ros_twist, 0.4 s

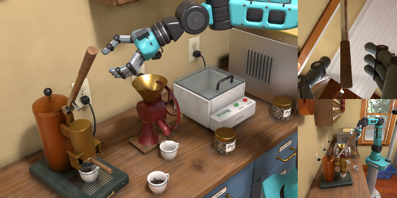R 568 6 456, 88 26 -40, -46 69 -56, 50, tips 0 -33 122, 19 31 123, 0 31 123, -19 32 123. Camera 360 812 830, 13 -85 -51, -99 -11 -6

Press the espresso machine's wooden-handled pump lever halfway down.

twist: {linear: {x: 0.006, y: 0.008, z: 0.019}, angular: {x: 0.01, y: -0.01, z: 0.00}}
gripper: {position: 0.050}
thumb: {thumb_x: 0.000, thumb_y: 0.000, thumb_z: 0.000}
index: {index_x: 0.000, index_y: 0.000, index_z: 0.000}
middle: {middle_x: 0.000, middle_y: 0.000, middle_z: 0.000}
ring: {ring_x: 0.000, ring_y: 0.000, ring_z: 0.000}
